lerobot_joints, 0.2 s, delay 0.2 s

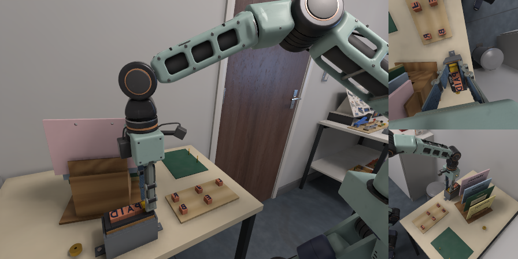R joints 12 52 32 73 -29 65 -16, 625 56 117, -3 -3 -100, -64 77 0, 31. Torso joints 333. Base. Camera 480 392 433, 12 -93 -35, -99 -15 7
{"j1.pos": 12.3, "j2.pos": 51.7, "j3.pos": 32.3, "j4.pos": 73.0, "j5.pos": -29.1, "j6.pos": 65.4, "j7.pos": -16.3, "grip.pos": 22, "t1.pos": 333.3, "forward.pos": 0.0, "left.pos": 0.0, "turn_left.pos": 0.0}

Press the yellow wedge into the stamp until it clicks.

{"j1.pos": 14.3, "j2.pos": 50.0, "j3.pos": 33.2, "j4.pos": 76.0, "j5.pos": -28.3, "j6.pos": 62.6, "j7.pos": -16.8, "grip.pos": 22, "t1.pos": 333.3, "forward.pos": 0.0, "left.pos": -0.1, "turn_left.pos": 0.0}
